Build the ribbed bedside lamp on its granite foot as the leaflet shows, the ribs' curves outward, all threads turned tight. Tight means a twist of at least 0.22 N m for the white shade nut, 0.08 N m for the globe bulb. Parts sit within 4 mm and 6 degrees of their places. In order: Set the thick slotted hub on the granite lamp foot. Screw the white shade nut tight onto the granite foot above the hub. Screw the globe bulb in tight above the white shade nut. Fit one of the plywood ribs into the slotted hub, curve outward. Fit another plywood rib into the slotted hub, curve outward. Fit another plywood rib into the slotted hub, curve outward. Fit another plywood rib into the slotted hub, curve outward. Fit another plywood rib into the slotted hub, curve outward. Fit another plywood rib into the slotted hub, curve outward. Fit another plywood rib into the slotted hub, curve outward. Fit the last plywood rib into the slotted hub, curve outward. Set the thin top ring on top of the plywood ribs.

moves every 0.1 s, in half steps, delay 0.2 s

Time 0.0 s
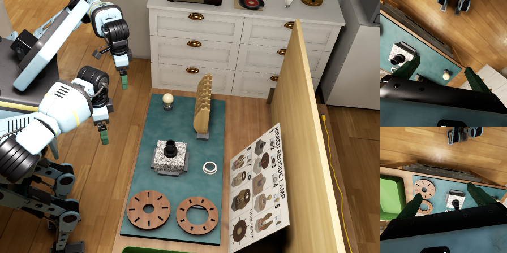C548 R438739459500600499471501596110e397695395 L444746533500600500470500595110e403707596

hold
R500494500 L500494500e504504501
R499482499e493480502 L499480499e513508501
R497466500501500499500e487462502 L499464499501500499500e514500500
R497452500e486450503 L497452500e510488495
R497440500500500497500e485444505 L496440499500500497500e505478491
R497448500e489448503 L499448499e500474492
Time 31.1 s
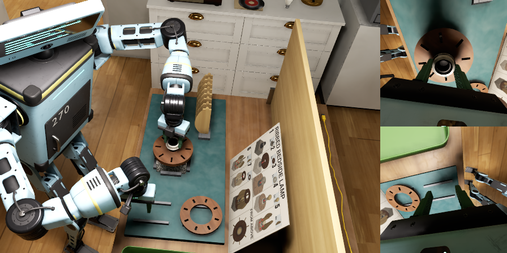C548 R470784410500600500400500507056e401737376 L496787486500600500591500459051e494712561

L500510500
L500508500
L500506500500500500504
L500500500
hold
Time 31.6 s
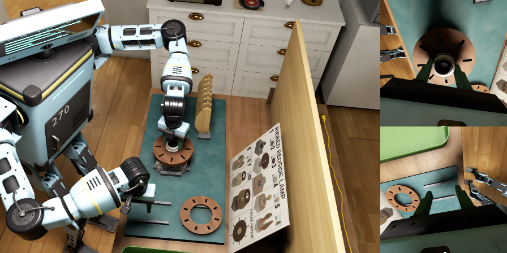C548 R470784410500600500400500507056e401737376 L496790486500600500591500459051e494713561

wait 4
L500500500500530500500
L500500500500562500500
L500500500500586500500
L500500500500598500500
L500500500500602500500e500500500
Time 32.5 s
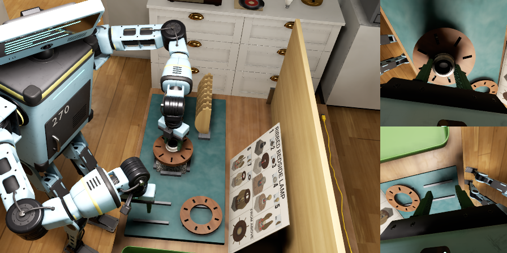C548 R470784410500600500400500507056e401737376 L496790486500600500580500440051e494714561

L500500500500604500500
L500500500500606500500
L500500500500604500500
L500500500500604500500
L501500501500606500500e500500503
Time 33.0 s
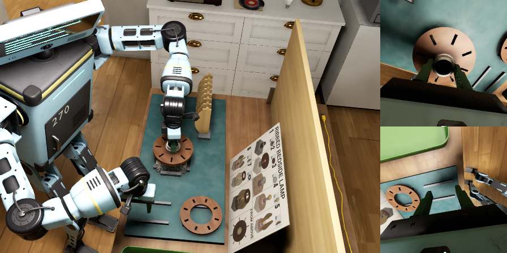C548 R470784410500600500400500507056e401737376 L496790486500600500497500400051e494715561

L501500501500604500500
L501500501500604500500
L501500501500604500500
L501500501500604500500e500500500
L501500501500606500500
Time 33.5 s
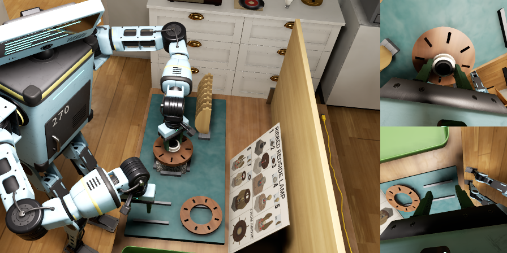C548 R470784410500600500400500507056e401737376 L496790486501600500416500446051e495716562

L501500501500604500500
L501500501500604500500
L501500501501604501500e500498500
L501500501501604501500
L501500501500606500500
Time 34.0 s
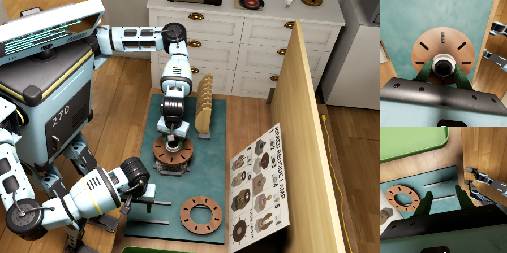C548 R470784410500600500400500507056e401737376 L496790486501600499408501540051e495717562

L501500501500604500500
L501500501500604500500e499498499
L501500501500604500500
L501500501501604499500
L501500501501604499500
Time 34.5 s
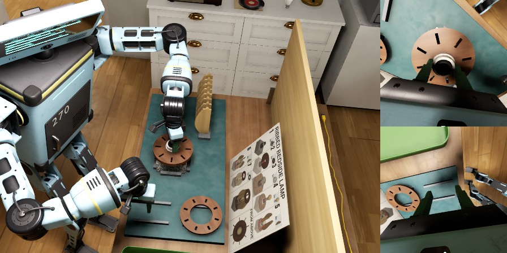C548 R470784410500600500400500507056e401737376 L496790486500600499482501598051e495718562

L501500501500604500500
L501500501500606500500e501498499
L501500501501602499500
L501500501501588499500
L501500501500568500510
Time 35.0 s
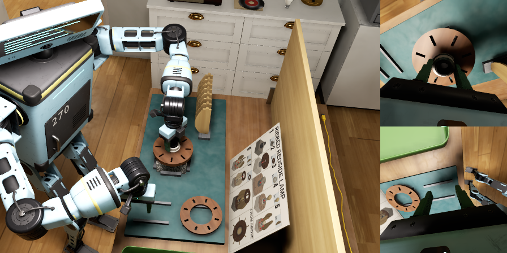C548 R470784410500600500400500507056e401737376 L496790486500600499564501577051e495718562

L501500501500540500500
hold
hold
L499502499501494499500
L499500499501468499500
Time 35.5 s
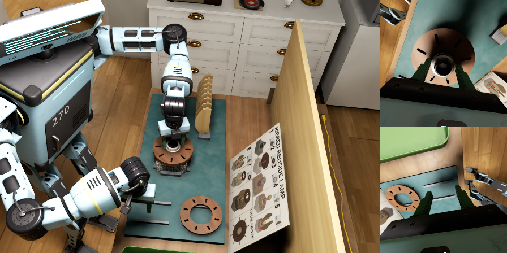C548 R470784410500600500400500507056e401737376 L496790486500600499597500526061e495719563

L500500500500440500500
L500500500500416500500e499494499
L500500500500402500500
L501498499500396500500
L500502500500396500500
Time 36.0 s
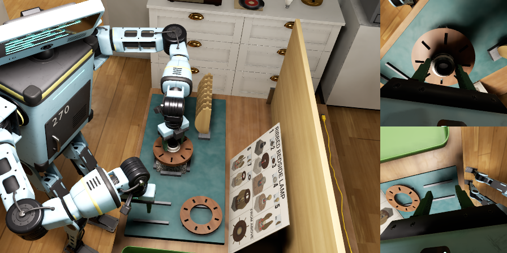C548 R470784410500600500400500507056e401737376 L496791486500600500579500561061e495719562

L500500500500396500500e500494500
L500500500500396500500
L500500500499396499500
L500500500499396499500
L500500500500394500500e500494500
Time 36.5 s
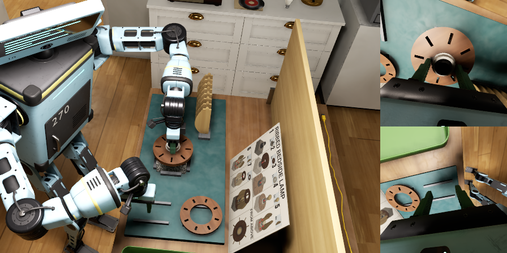C548 R470784410500600500400500507056e401737376 L496790486500600500493500600061e495718562

L500500500500394500500
L500500500500396500500
L500500500500396500500
L500500500500394500500e499494499
L500500500500394500500
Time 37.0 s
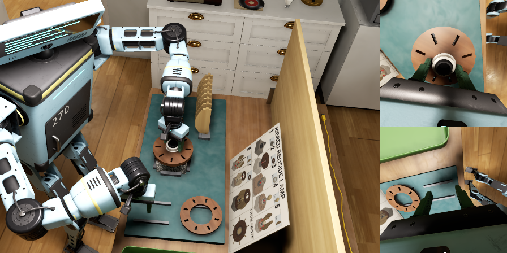C548 R470784410500600500400500507056e401737376 L496790486500600500414501551061e495717562

L500498500500396500500
L500502500500396500500
L500500500500396500500
L500500500500396500500e500492497
L500500500500396500500
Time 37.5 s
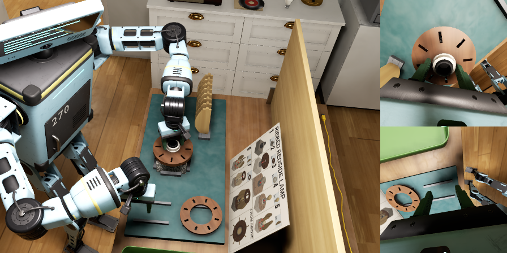C548 R470784410500600500400500507056e401737376 L496790486500600500410500456061e494717562

L499500499501396499500
L499498499500394500500
L500498500500398500500
L501500501500414500500e500492497
L500502500500434500500
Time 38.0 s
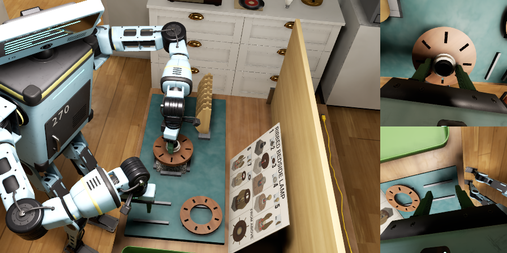C548 R470784410500600500400500507056e401737376 L496790486500600500486500401061e494716561

L499500499500462500500
hold
hold
L501500501500500500482
hold
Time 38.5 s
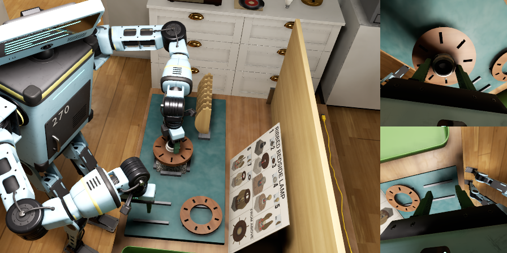C548 R470784410500600500400500507056e401737376 L496790486500600500536500407061e494715561

hold
hold
hold
hold
L500500500500530500500
L500500500500564500500
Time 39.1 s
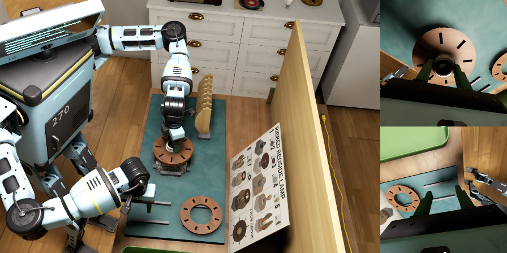C548 R470784410500600500400500507056e401737376 L496790486500600499536499407050e494715561

L500500500500586500500
L499500501500598500500
L499500501500604500500e500500500
L499500501500604500500
L499500501500604500500
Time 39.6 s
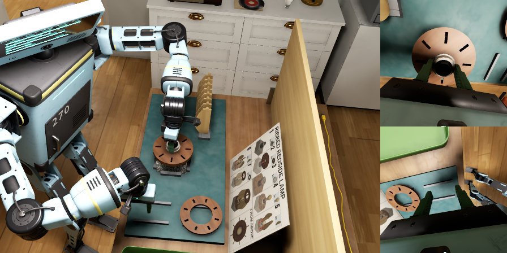C548 R470784410500600500400500507056e401737376 L496790486500600500469500405050e495716561

L500500503500604500500
L500500503500606500500e500500500
L500500503500606500500
L500500503500604500500
L500500503500604500500
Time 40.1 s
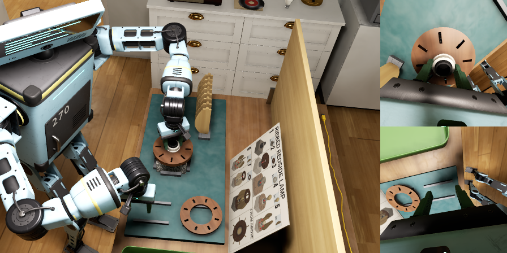C548 R470784410500600500400500507056e401737376 L496791486500600500404500473050e495717561

L500500503500604500500e500498500
L502500504500604500500
L503500503500606500500
L503500503500606500500
L503500503500604500500
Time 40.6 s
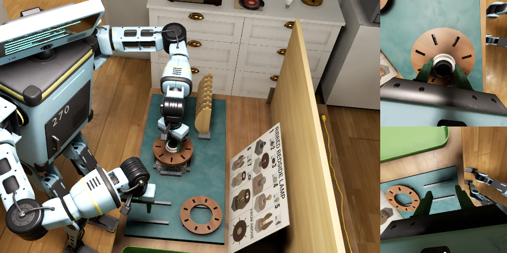C548 R470784410500600500400500507056e401737376 L496791486500600499424501565050e495717562

L503500503500604500500e500498500
L503500503500604500500
L504500501500604500500
L504500501500604500500
L503500500500606500500e499498499
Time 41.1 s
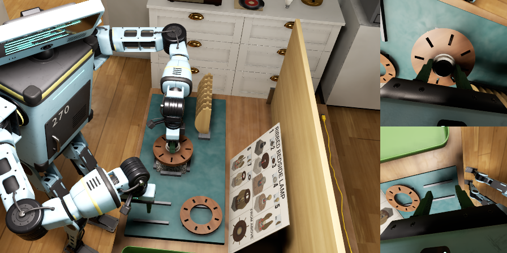C548 R470784410500600500400500507056e401737376 L496791486500600499512501599050e495718562

L503500500500604500500
L503502500500600500500
L503500500500588500500
L503500500500568500511
L501500499500538500500
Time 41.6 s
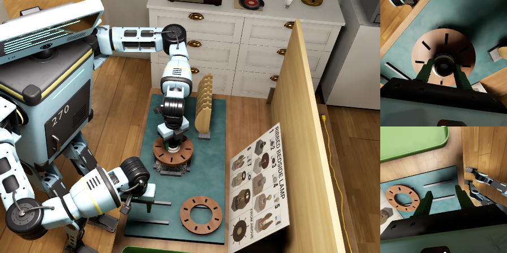C548 R470784410500600500400500507056e401737376 L496791486500600500588500548050e495719562

L500502500500512500500
hold
L500500500500494500500
L500500500500470500500e501492499
L500500500500440500500
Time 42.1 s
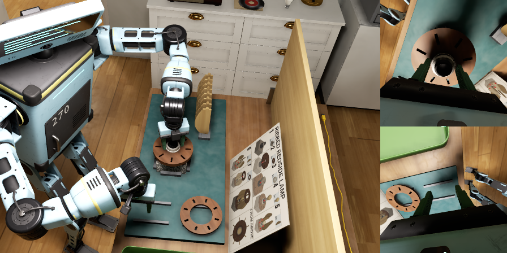C548 R470784410500600500400500507056e401737376 L496791486500600500597500525061e495719562

L500500500500416500500
L501496499500402500500
L500500500500398500500
L500500500500396500500e499494499
L500500500500396500500
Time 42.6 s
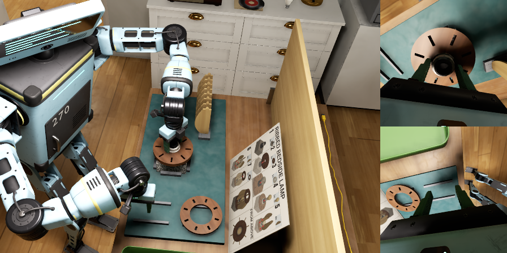C548 R470784410500600500400500507056e401737375 L496791486500600500559500581061e495719562

L500498500499396499500
L499502501500394500500
L500500500500394500500
L500500500500396500500e500494497
L500500500500396500500
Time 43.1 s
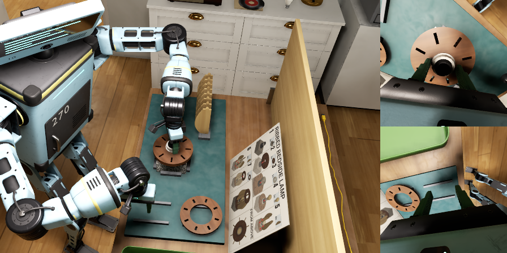C548 R470784410500600500400500507056e401737376 L496791486500600500465500594061e495718562

L500500500500396500500
L500500500500396500500
L500500500500394500500e500494497
L500500500500396500500
L500500500500396500500
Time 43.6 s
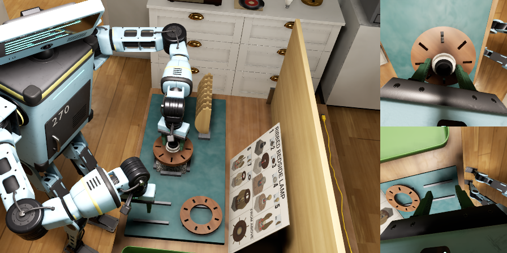C548 R470784410500600500400500507056e401737376 L496791486500600500403500524061e495718562

L500500500500396500500
L500500500501396499500
L500500500501394499500e498492496
L500500500500394500500
L500498500500396500500
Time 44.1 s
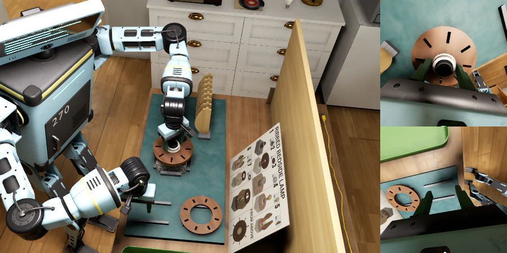C548 R470784410500600500400500507056e401737376 L496791486500600500426500433061e495717562

L500502500500396500500
L501500499500400500500e500492497
L500500500500414500500
L500498500500432500500
L499500501500462500500
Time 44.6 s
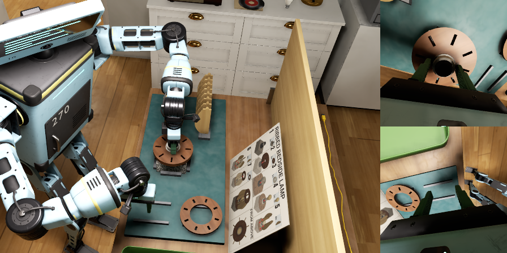C548 R470784410500600500400500507056e401737376 L496791486500600500503500400061e495716561

L500500500
hold
L500500500500500500482
hold
hold
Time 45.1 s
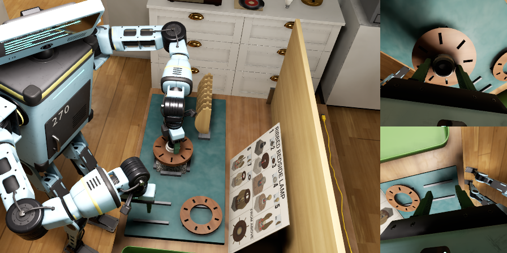C548 R470784410500600500400500507056e401737376 L496791486500600500535499406060e494715561

hold
hold
L500500500500500500492
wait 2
L500500500500530500500
L500500500500564500500
L500500500500586500500
L499500501500598500500
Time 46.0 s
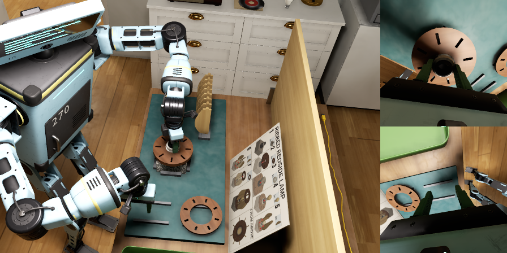C548 R470784410500600500400500507056e401737376 L496791486500600500520500402050e494716561

L499500501500602500500e500498500
L499500501500604500500
L499500501500606500500
L500500503500604500500
L500500503500604500500e500500500
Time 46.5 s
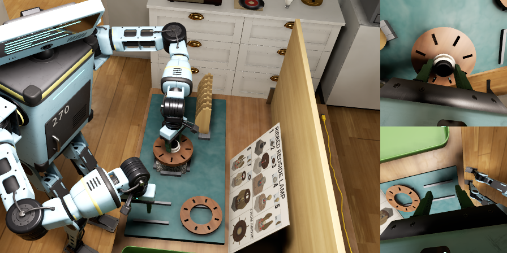C548 R470784410500600500400500507056e401737376 L496791486500600500434500425050e495716561

L500500503500606500500
L500502503500606500500
L500502503500604500500
L502502504500604500500e500498500
L502502504500604500500
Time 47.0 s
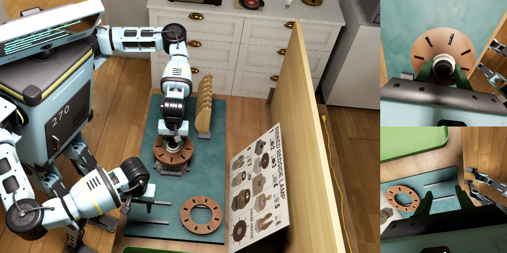C548 R470784410500600500400500507056e401737376 L496791486500600499401500513050e495717561

L503502503500604500500
L503502503500604500500
L503502503500604500500
L503502503500604500500e500498500
L503502503500604500500
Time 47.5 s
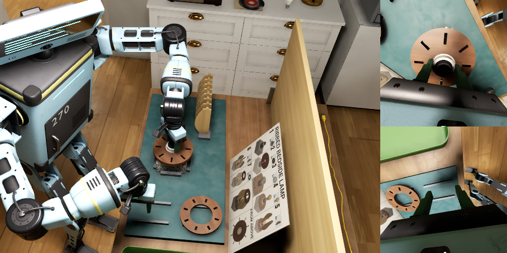C548 R470784410500600500400500507056e401737376 L496791486500600499455501589050e495718562

L504502501500604500500
L504502501500604500500
L503502500500604500500
L503502500500604500500e500496500
L503502500500602500500
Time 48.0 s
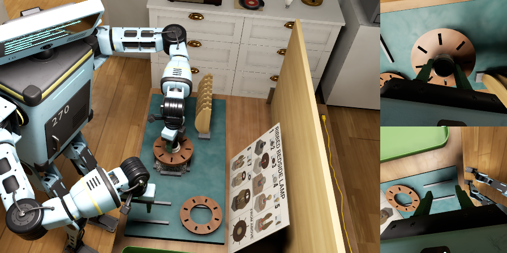C548 R470784410500600500400500507056e401737376 L496791486500600500549500587050e495719562

L503502500500588500500
L503502500500566500511
L501500499500538500500
hold
L500500500500502500500
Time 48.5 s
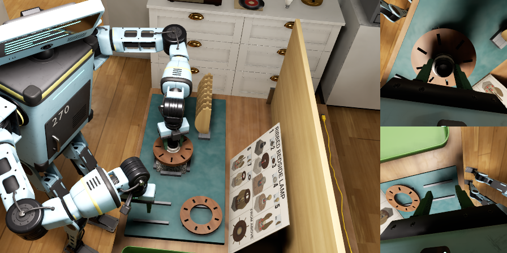C548 R470784410500600500400500507056e401737376 L496792486500600500596500528057e495719562

L500500500500496500500
L500500500500470500500
L500500500500440500500
L500500500500416500500e500494500
L500500500500402500500
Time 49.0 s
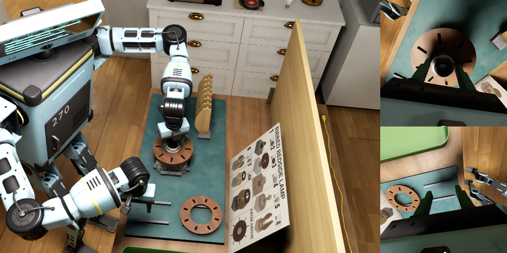C548 R470784410500600500400500507056e401737376 L496791486500600500592500540061e495719562

L500500500499396499500
L500500500500396500500
L500500500500394500500
L500500500500396500500e499494499
L500500500500396500500
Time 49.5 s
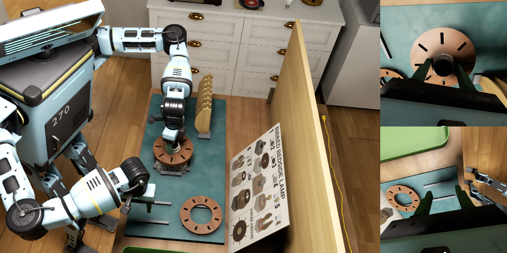C548 R470784410500600500400500507056e401737376 L496791486500600500523500597061e495719562

L500500500500394500500
L499502501500396500500
L500500500500396500500e500494500
L500500500500396500500
L500500500500396500500
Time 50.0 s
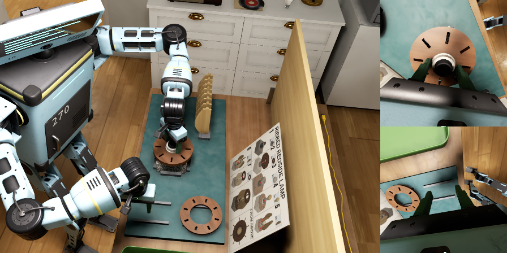C548 R470784410500600500400500507056e401737376 L496792486500600500440500580061e495719562

L500500500500396500500
L500500500500396500500
L500500500501394499500e500492497
L500500500501394499500
L501498499500396500500
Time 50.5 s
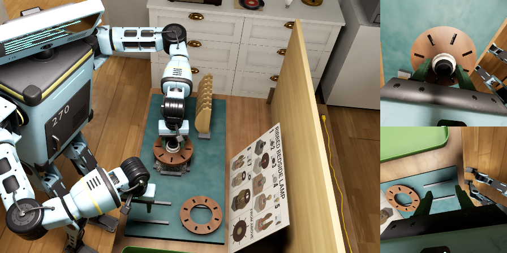C548 R470784410500600500400500507056e401737376 L496792486500600500401500486061e495718562

L500500500500396500500
L500500500500396500500e499494499
L500500500500396500500
L500500500500396500500
L500502500500398500500
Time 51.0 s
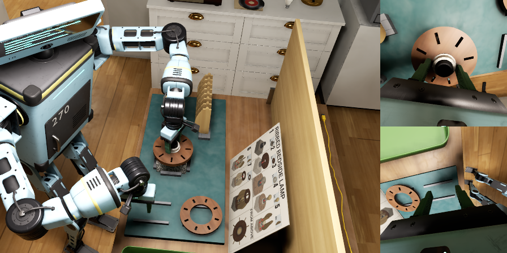C548 R470784410500600500400500507056e401737376 L496791486500600500456500410061e495717561

L500500500501414499500
L500500500501434499500
L499500499500462500500e501492499
hold
L500500500
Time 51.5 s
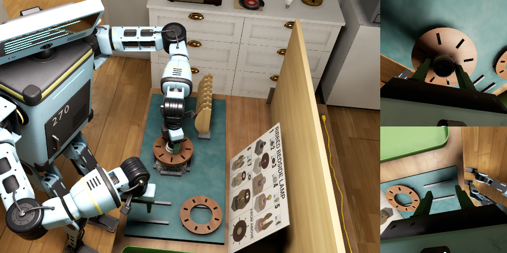C548 R470784410500600500400500507056e401737376 L496792486500600500532500405061e495717561

L501498501500500500482
hold
hold
hold
hold
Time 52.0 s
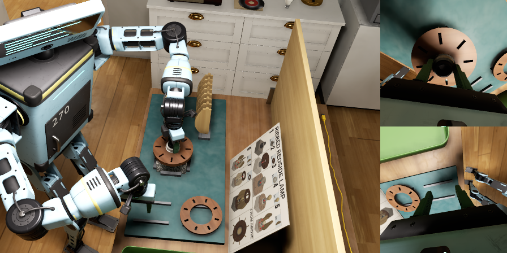C548 R470784410500600500400500507056e401738375 L496791486500600500534500406050e495716561

L500500500500500500493
hold
L500500500500500500504
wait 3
L500500500500532500500
L500502500500564500500
L500502500500586500500
L499502501500598500500
L499502501500606500500e500500500
L499502501500606500500
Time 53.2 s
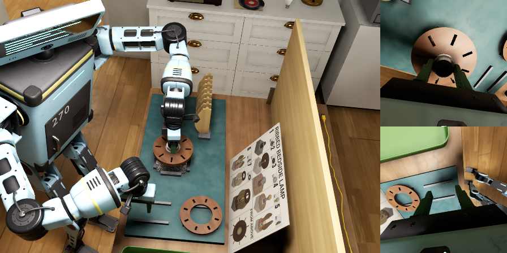C548 R470784410500600500400500507056e401738375 L496792486500600500495500400050e495717561

L499502501500606500500
L500502503500608500500
L500502503500608500500e499500501
L500502503500606500500
L500502503500606500500
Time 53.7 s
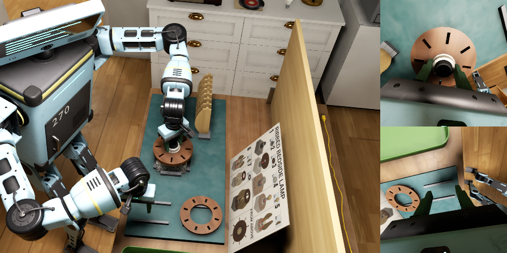C548 R470784410500600500400500507056e401738375 L496792486500600499414500449050e495718561

L500502503500604500500
L502502504500606500500
L502502504500608500500e500498500
L503502503501606499500
L503502503501604499500
